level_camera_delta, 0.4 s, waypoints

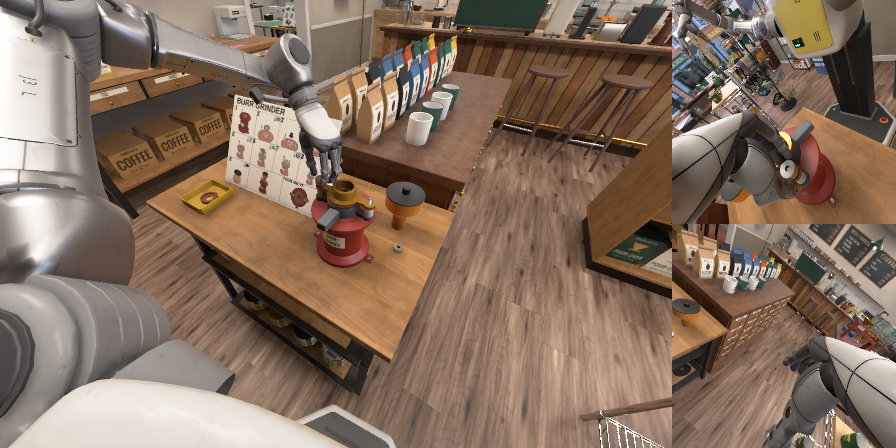R 499 103 76, 0 100 0, 42 0 91, 104, tips 9 -10 133, 25 112 135, 7 113 135, -11 113 131. L -40 328 485, -2 100 1, -66 -2 75, 29, tips 15 -28 134, 26 -73 136, 7 -73 135, -11 -44 71. Base. Head 25 45. Camera 547, 0 71 70, 100 0 0

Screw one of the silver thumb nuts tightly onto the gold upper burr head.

R500500500 L500506498500431498499t500500500i500500500m500500500r500500500 B500500500
